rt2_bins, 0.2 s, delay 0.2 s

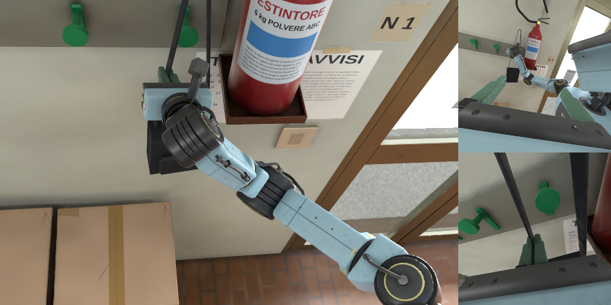R 446 -609 1515, 23 -90 -37, -97 -20 -13, 3. L 304 91 1629, -12 -99 -7, -99 12 1, 110. Camera 432 -22 2224, -12 -51 -85, -99 2 13

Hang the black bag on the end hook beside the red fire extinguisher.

0 130 113 126 128 126 117 245 128 128 128 128 128 128 0
